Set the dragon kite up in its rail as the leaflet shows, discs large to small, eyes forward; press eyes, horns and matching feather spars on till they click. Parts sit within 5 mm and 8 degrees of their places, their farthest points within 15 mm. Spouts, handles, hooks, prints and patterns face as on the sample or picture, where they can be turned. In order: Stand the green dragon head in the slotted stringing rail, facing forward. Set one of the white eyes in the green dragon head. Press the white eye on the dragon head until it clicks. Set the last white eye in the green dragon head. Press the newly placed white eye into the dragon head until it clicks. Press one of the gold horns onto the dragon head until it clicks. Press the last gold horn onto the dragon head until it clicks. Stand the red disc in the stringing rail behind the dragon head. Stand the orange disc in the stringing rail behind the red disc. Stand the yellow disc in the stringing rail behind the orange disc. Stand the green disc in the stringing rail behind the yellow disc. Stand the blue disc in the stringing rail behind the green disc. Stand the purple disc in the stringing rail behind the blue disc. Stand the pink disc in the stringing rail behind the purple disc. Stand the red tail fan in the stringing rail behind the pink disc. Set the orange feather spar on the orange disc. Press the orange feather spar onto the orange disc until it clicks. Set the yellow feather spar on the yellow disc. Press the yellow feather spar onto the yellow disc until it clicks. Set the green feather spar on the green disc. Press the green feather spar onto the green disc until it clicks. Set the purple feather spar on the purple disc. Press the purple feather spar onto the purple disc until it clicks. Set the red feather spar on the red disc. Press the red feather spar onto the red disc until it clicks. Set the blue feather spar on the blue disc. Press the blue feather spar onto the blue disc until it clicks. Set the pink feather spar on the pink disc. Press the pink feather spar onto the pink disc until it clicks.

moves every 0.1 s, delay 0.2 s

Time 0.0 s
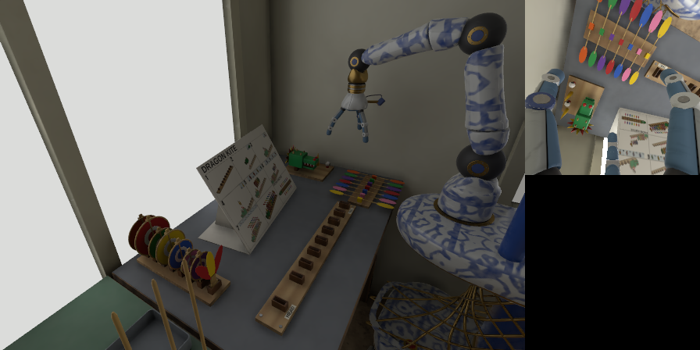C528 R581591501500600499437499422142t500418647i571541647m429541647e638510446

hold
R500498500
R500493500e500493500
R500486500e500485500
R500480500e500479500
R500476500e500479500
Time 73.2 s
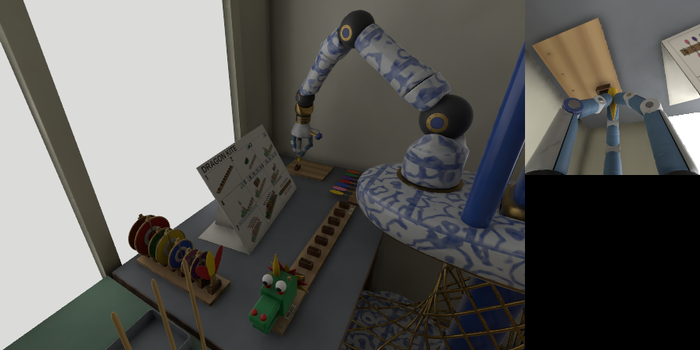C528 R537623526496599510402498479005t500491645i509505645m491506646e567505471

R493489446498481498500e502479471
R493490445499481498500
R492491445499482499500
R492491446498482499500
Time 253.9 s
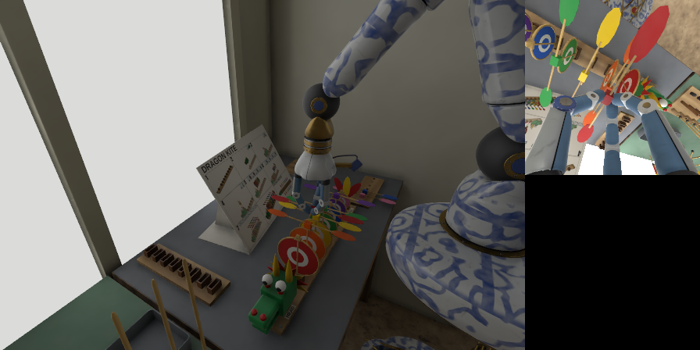C528 R526599387497600495446494416007t500479647i507503646m494503646e583477378

R490508490499500501500
R496505496
R499502499
hold
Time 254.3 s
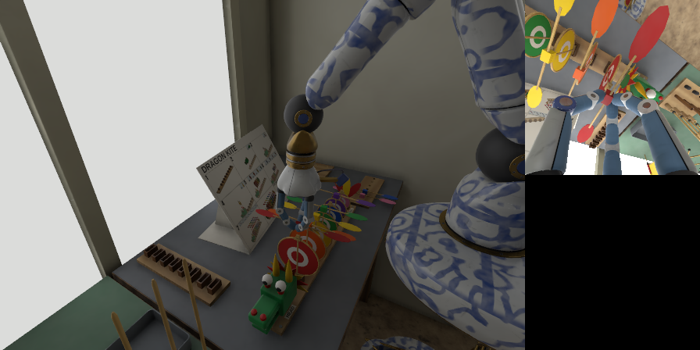C528 R517602377497600494446494416007t500479647i507503646m494503646e575480377

hold
R500503501503501498500
R500506501505502496500
R500509500
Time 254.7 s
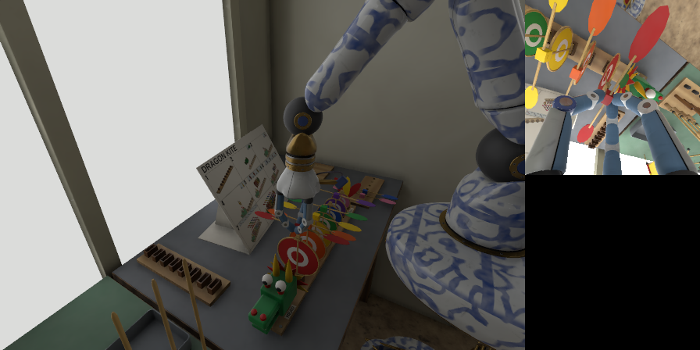C528 R517603377497600494446494416007t500479647i507503646m494503646e575481377

R500510500
R501509500501500500500
R500508500
R500505500
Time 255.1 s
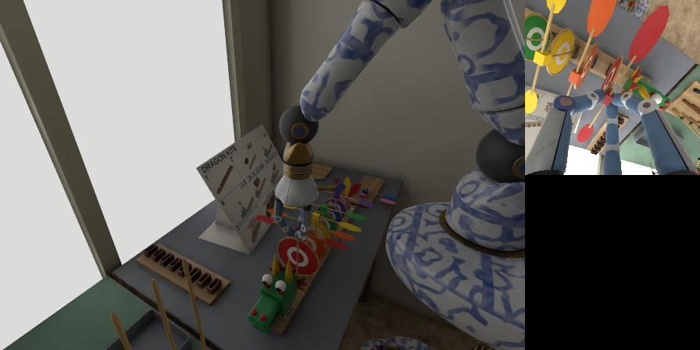C528 R517607377500600498444499417007t500479647i507503646m494503646e571482376

hold
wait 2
Rt500506498i498497499m501496499
Rt500499500i499500500m501500500
Ri501500500m499500500
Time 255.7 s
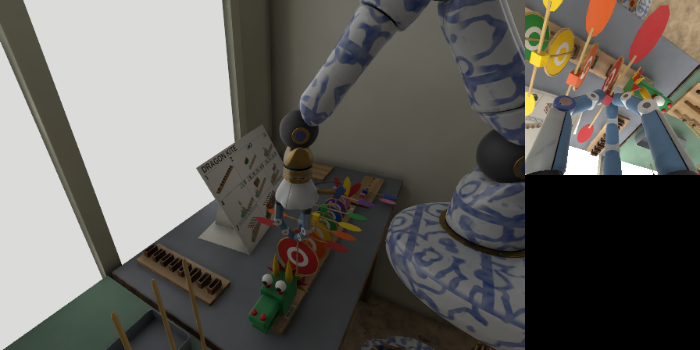C528 R517609377500600499444500417008t500479647i507503646m494503646e570483375

Rt500499500i502501500m498501500
Rt500499500m498501500
Rt500498500i503501500m497501500
Rt500492499i512507500m488507500
Rt500493499m488507500
Rt500497500i510506501m490506501
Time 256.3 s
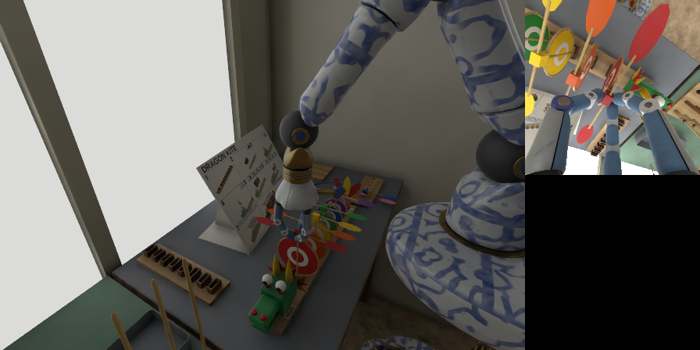C528 R517609377500600499444499417013t500476647i509504646m491505646e569483376

Rt500502500
R500496500t500505500
R500490500t500505500i501501500m499501500
R501488501t500505500i495498500m505498500
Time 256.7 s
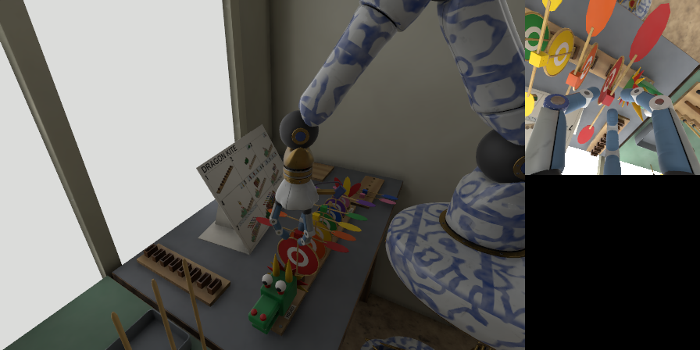C528 R517609377500600499444499417034t500471647i520511646m480511646e569483376

R502490503t500506500i495498500m505498500
R503492504t500506500
R504494505501500500500t500506500i495497500m505497500
R503495504t500506500i495497500m504497500
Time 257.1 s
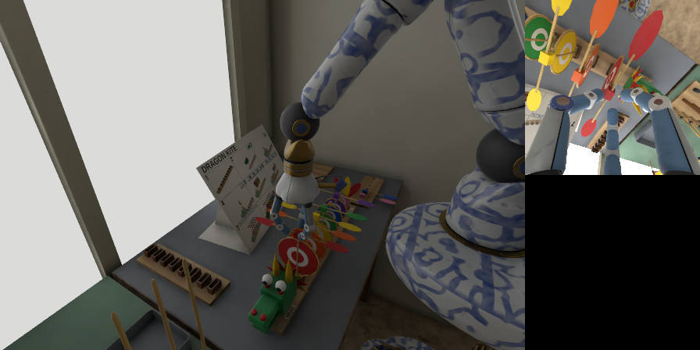C528 R517605378500600499444499417026t500478647i518510647m482510647e573482375

Rt500506500i495497500m504497500
Rt500506500i495497500m505497500
Rt500506500i495497500m505497500
Rt500506500i495497500m505497500
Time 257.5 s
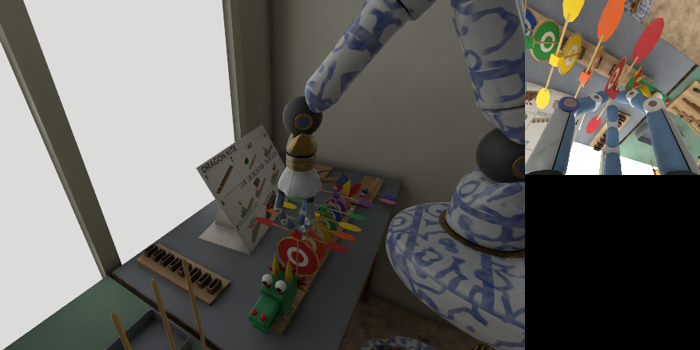C528 R519603379500600500444500417014t500485647i513507647m487507647e575480375

Rt500506500i495497500m505497500
Rt500505500i495497500m505497500
R500504499t500511494i486492491m514492491
R500507499t500510495i488493493m512493493
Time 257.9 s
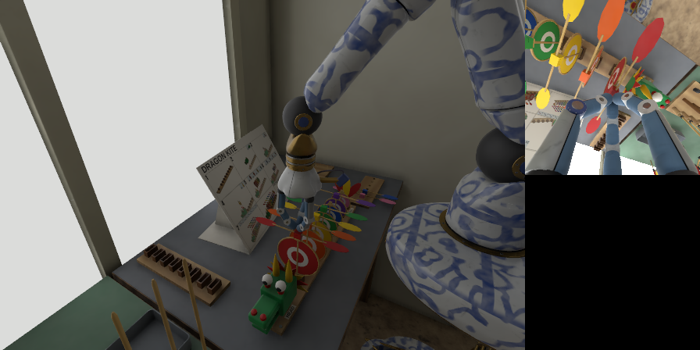C528 R519603379500600500444500417001t500492647i508504647m492504647e575480375

R499508499t500506497i493496496m506496496e493503497
R499508499
R500509499
R500513499t500505497i494497497m506497497
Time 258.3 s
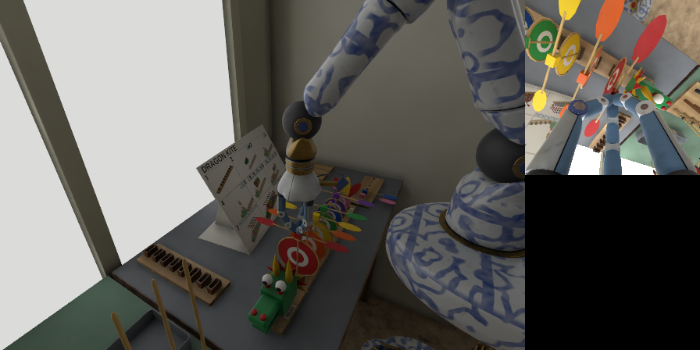C528 R518605379500600500444500417000t500493647i506504647m494504647e573481375

R500516500
R500519500t500521487i477488483m524488483
R500520500t500536472i461479459m539479459
R498500501500500500500t500544458i455475437m545475437
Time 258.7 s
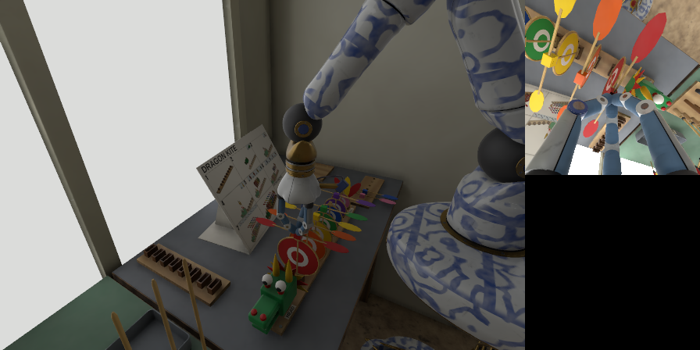C528 R518606378499600500444500417000t500492647i506502646m493502646e572482374

Ri456475439m545475439
R499501500i456474438
Rt500542460
hold
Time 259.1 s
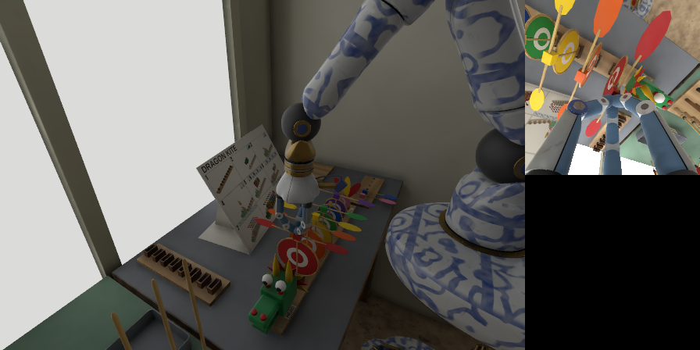C528 R517606379499600500444500417000t500495646i504503645m495502645e572482374

R501499500t500540463i457475443m543475443
R503498501500500499500t500524481i471483470m530483470
R504495501t500496496i500499495m501500495
R502489501499500499500t500481501i517509502m484510502
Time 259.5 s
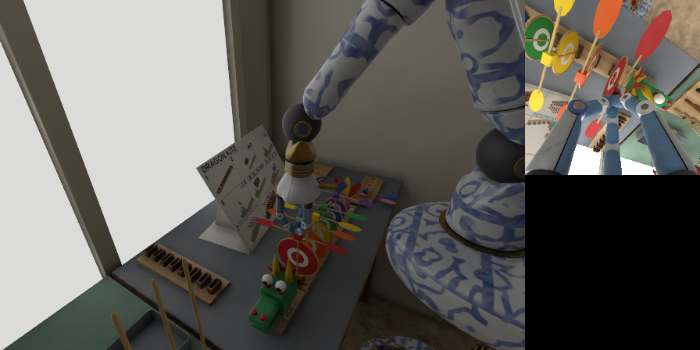C528 R518606379499600500444500417000t500495646i504503645m495502645e572482374

R503486502m484510502
R508487505t500486503i514509504
R516490511
R526493521
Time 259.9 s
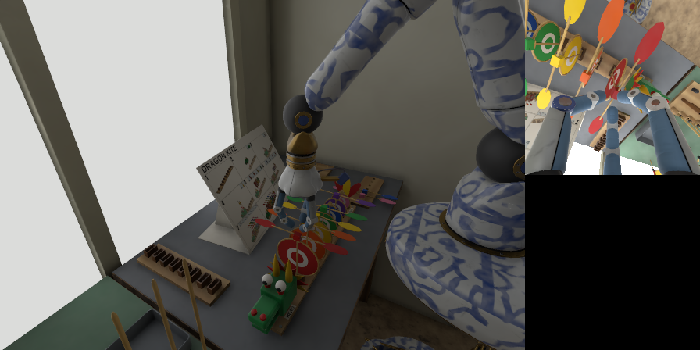C528 R519601380500600500444500417025t500478646i517509646m483510646e575480374

R534496531i501501500
R539499536499500500500
R540501539
R539503540500500500500
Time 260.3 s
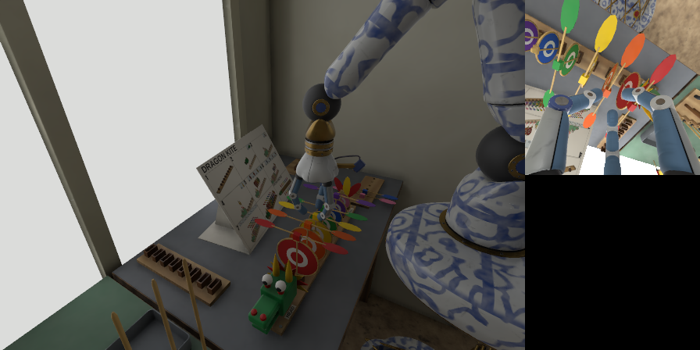C528 R531599390500600499444499417033t500475647i521512647m479512646e584477375

R539504541500500500500
R538505542
R537505543500500500500
R535506543500500500500
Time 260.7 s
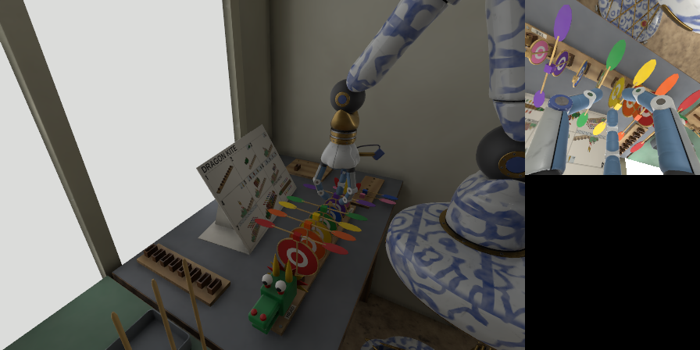C528 R548600407499600498444497417034t500475647i521512647m479512646e592475379

R535507544
R535508545
R534509545500500500500
R532509545
